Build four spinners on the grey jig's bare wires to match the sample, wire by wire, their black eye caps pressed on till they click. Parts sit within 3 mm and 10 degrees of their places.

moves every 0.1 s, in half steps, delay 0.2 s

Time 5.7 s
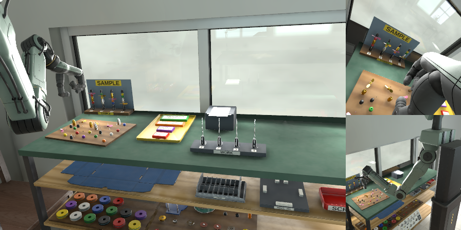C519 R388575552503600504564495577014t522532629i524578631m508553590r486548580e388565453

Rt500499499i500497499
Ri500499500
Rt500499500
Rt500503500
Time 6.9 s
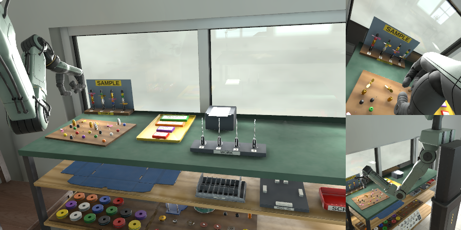C519 R388575552503600504564495577005t523539629i524574630m508552590r486548580e388565453

R502528485500502500500
R503546476
R503560468
R505572461
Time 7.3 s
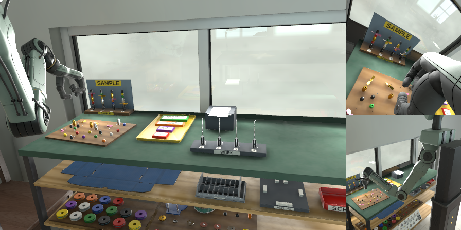C519 R388581549504600504564495576005t523539629i524574631m508553590r486548580e389567448

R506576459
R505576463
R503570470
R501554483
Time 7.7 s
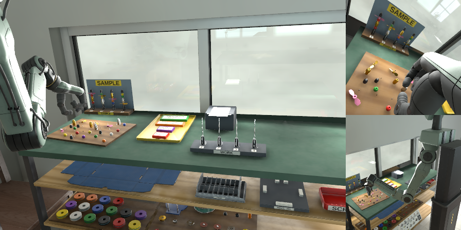C519 R389600540504600504564495576005t523539629i524574631m508553590r486548580e392573435

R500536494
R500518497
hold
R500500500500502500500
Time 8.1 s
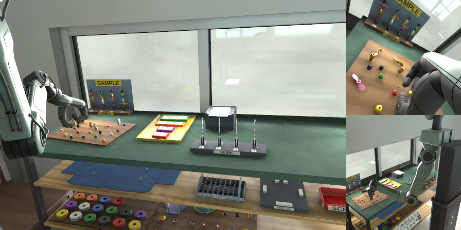C519 R389606538504600504564495576005t523539629i524574631m508553590r486548580e393574430

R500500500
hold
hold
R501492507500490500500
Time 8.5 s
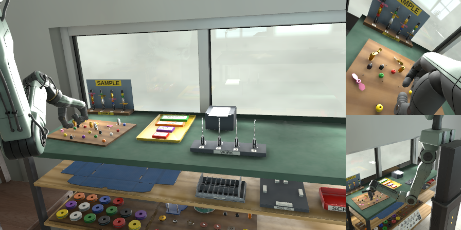C519 R389606538504600504565495576005t523539629i524574631m508553590r486548580e393574430

R504484513500478500500
R505486517500472500500
R506494522501468501500
R506496524501466501500
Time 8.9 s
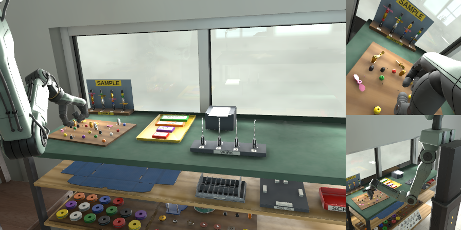C519 R390604541503600504554495584005t523539629i524574631m508553590r486548580e394574431

R506498524500466500500
R506500524500466500500
R506500524501466501500
R506502522501468501500
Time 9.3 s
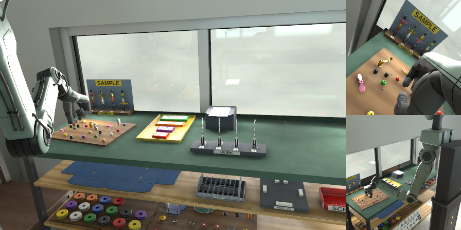C519 R391604546502600504530495595005t523539629i524574631m508553590r486548580e397574432

R506502522501468501500
R506502524501466501500
R506504524501468501500
R505508520500472500500
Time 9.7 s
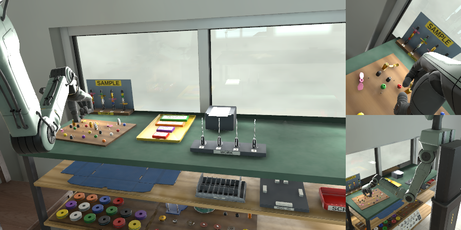C519 R392604552500600505504495600005t523539629i524574631m508553590r486548580e399573436

R503510516500476500500
R502506509501486501500
hold
hold
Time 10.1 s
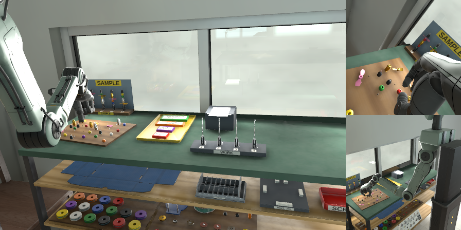C519 R393606555499600505486495599005t523539629i524574631m508553590r486548580e401571440

R503490506500504500500
R502486514500508500500
R503498521500510500500
R505510520501508499500
